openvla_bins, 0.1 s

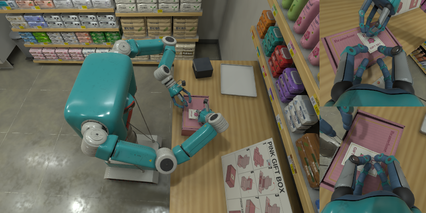R 231 40 1072, -14 -15 98, 85 49 20, 14, tips 0 -14 123, 14 0 123, 0 13 123, -14 0 123. L 145 -16 1078, 62 77 14, -7 24 -97, 34, tips 0 24 123, 23 0 123, 0 -24 124, -23 0 123. Base. Camera 1891, -5 -54 -84

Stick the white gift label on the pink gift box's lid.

128 128 128 128 128 128 83 128 128 128 128 128 128 128 128 128 128 128 128 127 113 127 130 128 129 70 128 128 128 128 128 128 128 128 128 128 128 128 128 128 128
